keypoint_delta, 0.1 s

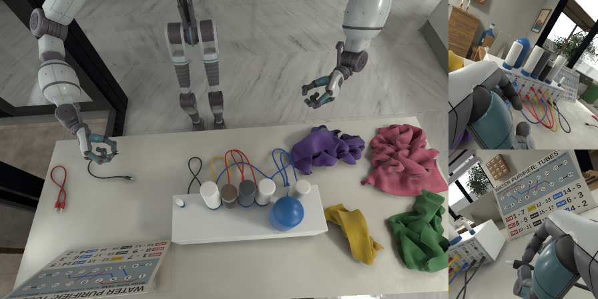R -492 856 400, 88 45 -13, -10 -11 -99, 0, tips 25 46 134, 27 74 136, 9 56 78. L 278 780 590, -89 43 -13, -5 18 98, 12, tips 25 -36 133, 26 -81 135, 9 -54 93. Base. Camera 970, -5 90 43, 100 5 0

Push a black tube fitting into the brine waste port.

R521491514496500471488500463t504522487i505479486m500500500 L500501500500501504501499496i500500500m500500500 B500500500
